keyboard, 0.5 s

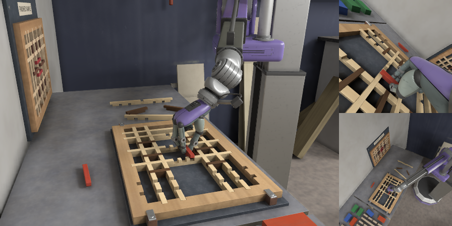R 48 367 730, -5 100 -1, -93 -5 -36, 6, tips 14 37 122, 23 59 122, 7 57 123, -8 29 64, -17 31 56. Base. Camera 1202, 0 34 94, 100 0 0

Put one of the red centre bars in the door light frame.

> f11 w1 k1 l1 x6
